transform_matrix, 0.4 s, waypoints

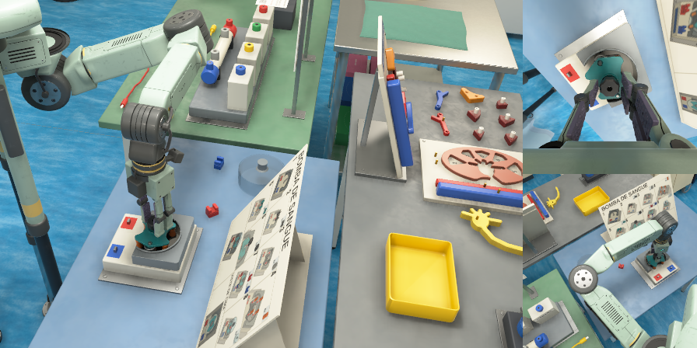R 307 -446 111, 0 -1 -100, 39 -92 1, 38. Base. Camera 41 -1254 975, 41 63 -66, 86 -50 6
matrix: 0.922 0.388 0.000 0.307 0.387 -0.922 -0.007 -0.446 -0.003 0.006 -1.000 0.111; gripper: 0.038
base: 0.000 0.000 0.000

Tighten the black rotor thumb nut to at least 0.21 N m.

matrix: 0.922 0.386 0.000 0.308 0.386 -0.922 -0.006 -0.447 -0.003 0.006 -1.000 0.112; gripper: 0.019
